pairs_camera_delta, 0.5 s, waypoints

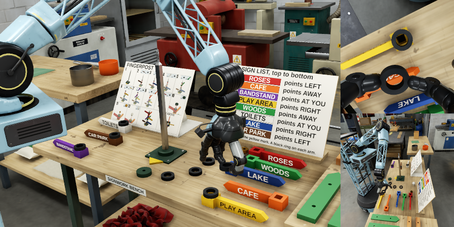R 173 163 1212, 7 93 35, -40 -29 87, 39, tips 0 -36 158, 30 99 175, 0 26 161, -30 96 176. Base. Camera 711, -7 -93 -36

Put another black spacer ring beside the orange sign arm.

position x=+70 y=+2 z=-20 rotation rx=+2.8 ry=+35.9 rz=+12.8 grip=-15 thumb thumb_x=+0 thumb_y=+7 thumb_z=-3 index index_x=+0 index_y=-4 index_z=+2 middle middle_x=+0 middle_y=-14 middle_z=-6 ring ring_x=+0 ring_y=-2 ring_z=+1 | base forward=+0 left=+0 turn_left=+0.0
